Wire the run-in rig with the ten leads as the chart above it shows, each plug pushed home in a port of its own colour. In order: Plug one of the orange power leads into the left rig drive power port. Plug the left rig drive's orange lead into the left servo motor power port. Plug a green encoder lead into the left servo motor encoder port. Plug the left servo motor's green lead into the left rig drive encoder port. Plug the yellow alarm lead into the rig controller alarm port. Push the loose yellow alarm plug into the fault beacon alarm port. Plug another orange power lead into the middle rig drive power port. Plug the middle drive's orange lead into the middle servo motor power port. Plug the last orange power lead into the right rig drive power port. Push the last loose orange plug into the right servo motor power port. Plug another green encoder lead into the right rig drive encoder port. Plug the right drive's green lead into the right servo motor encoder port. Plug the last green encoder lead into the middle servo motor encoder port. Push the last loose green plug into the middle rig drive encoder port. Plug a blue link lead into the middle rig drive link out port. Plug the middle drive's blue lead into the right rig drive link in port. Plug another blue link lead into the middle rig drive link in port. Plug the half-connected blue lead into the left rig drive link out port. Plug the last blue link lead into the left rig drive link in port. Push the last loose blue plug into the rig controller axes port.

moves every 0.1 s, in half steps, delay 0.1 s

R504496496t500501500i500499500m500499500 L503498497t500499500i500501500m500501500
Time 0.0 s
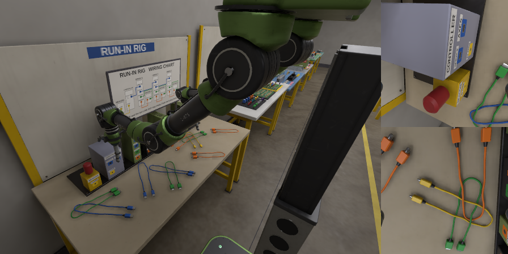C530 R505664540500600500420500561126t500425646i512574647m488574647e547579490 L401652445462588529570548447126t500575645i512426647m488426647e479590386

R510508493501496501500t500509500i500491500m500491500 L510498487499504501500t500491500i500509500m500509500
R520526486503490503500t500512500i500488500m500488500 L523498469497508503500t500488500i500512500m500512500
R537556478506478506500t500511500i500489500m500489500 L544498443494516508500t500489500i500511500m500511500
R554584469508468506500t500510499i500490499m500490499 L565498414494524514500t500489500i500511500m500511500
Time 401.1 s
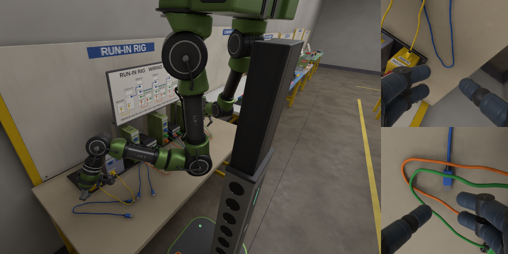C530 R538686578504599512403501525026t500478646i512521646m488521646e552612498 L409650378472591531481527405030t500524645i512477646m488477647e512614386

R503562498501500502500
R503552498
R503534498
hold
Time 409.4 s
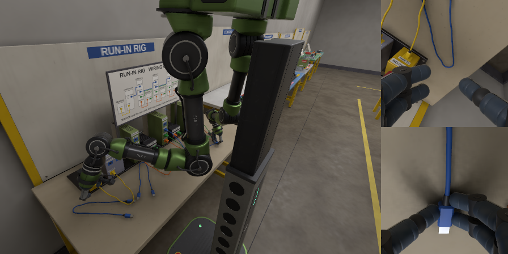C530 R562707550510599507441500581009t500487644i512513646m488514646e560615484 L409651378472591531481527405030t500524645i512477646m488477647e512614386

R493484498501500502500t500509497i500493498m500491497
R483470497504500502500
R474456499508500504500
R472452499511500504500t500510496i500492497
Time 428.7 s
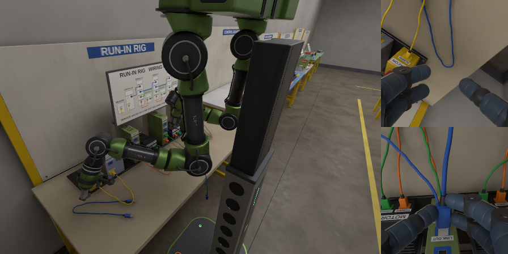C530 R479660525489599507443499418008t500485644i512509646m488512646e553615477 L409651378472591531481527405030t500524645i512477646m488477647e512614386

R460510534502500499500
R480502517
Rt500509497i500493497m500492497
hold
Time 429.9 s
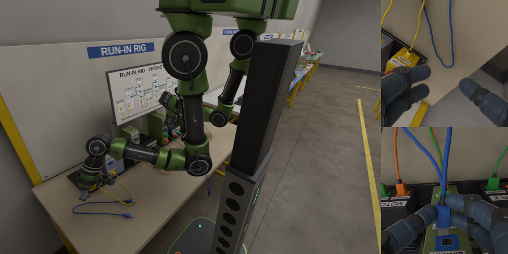C530 R473662531490599507443500418009t500485644i512509646m488512646e547614479 L409651377472591531481527405030t500524645i512477646m488477647e512614386

hold
hold
hold
hold
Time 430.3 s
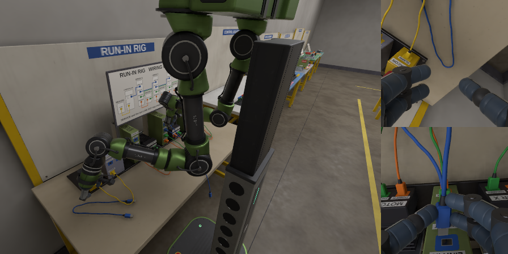C530 R473662531490599507443500418009t500485644i512509646m488512646e547614479 L409651377472591531481527405030t500524645i512477646m488477647e512614386

hold
hold
hold
hold
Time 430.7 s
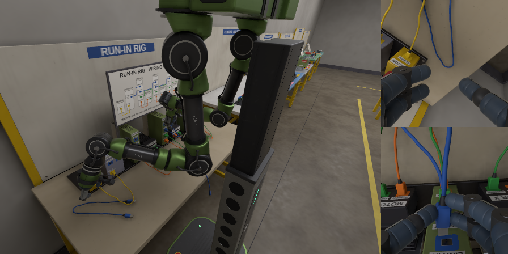C530 R473662531490599507443500418009t500485644i512509646m488512646e547614479 L409651377472591531481527405030t500524645i512477646m488477647e512614386

hold
hold
hold
hold
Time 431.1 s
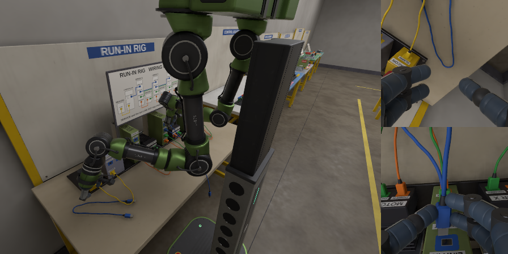C530 R473662531490599507443500418009t500485644i512509646m488512646e547614479 L409651377472591531481527405030t500524645i512477646m488477647e512614386

hold
hold
hold
hold
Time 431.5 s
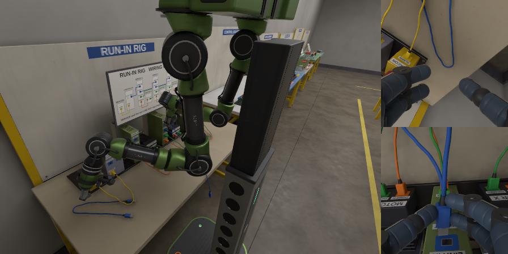C530 R473662531490599507443500418009t500485644i512509646m488512646e547614479 L409651377472591531481527405030t500524645i512477646m488477647e512614386

hold
hold
R500498503490494500500
R498498507483490500500
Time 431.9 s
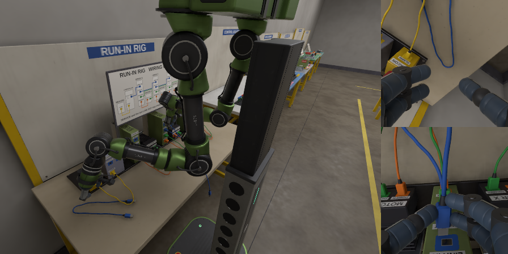C530 R473662531490599507443500418009t500485644i512509646m488512646e547614479 L409651377472591531481527405030t500524645i512477646m488477647e512614386

R496498511477486502500
R492498513475484503500
R493498510480486503500
R492498509484490502500
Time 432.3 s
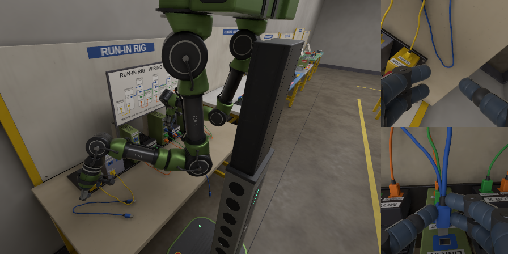C530 R471662532489599494449490415009t500485644i512509646m488512646e545613482 L409651378472591531481527405030t500524645i512477646m488477647e512614386

R492498509
R492496509
R489498508
R489498508
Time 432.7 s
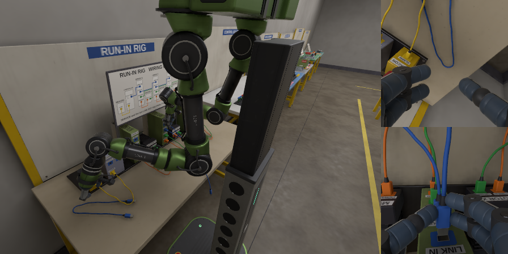C530 R470662534489599489452485414009t500485644i512509646m488512646e543613484 L409651378472591531481527405030t500524645i512477646m488477647e512614386

R487498509
R490498510500500500500
R493498508
Rt500511496i500491496m500490496
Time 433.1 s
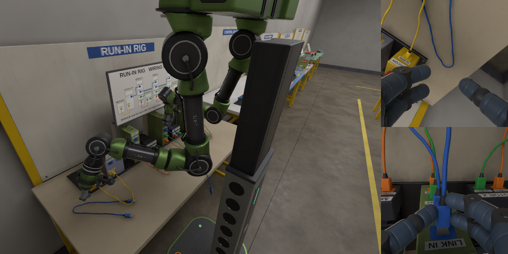C530 R468662535489599489452485414009t500485644i512510646m488512646e541612485 L409651377472591531481527405030t500524645i512477646m488477647e512614386

Rt500513495i500490496m500489496
Rt500514494i500488495m500487495
hold
hold
